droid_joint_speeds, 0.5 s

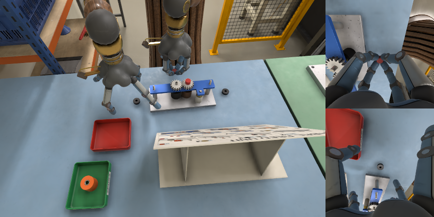R joints 83 23 -89 93 23 -93 -132, 558 -377 80, 0 0 -100, -76 65 0, 147, tips 0 -85 179, 141 0 162, 0 82 179, -141 0 162. L joints -16 15 -39 81 9 -92 92, 464 -158 59, 1 0 -100, -79 -61 -1, 14, tips 0 18 178, 17 0 178, 0 -16 178, -17 0 178. Torso joints 663. Base. Camera 991 -313 630, -52 9 -85, 22 97 -3

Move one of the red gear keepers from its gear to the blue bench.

[0.01, 0.00, -0.01, 0.01, 0.00, 0.00, 0.00, 0.25, 0.000, 0.000, 0.000, 0.002, 0.000, -0.002, 0.000, 0.013, 0.000, 0.000, 0.000, 0.001, -0.04, 0.01, 0.01, -0.19, 0.01, 0.18, 0.00, 1.00, 0.000, 0.000, 0.000, 0.000, 0.000, 0.000, 0.000, 0.000, 0.000, 0.000, 0.000, 0.000, 0.000, 0.000, 0.000, 0.000]
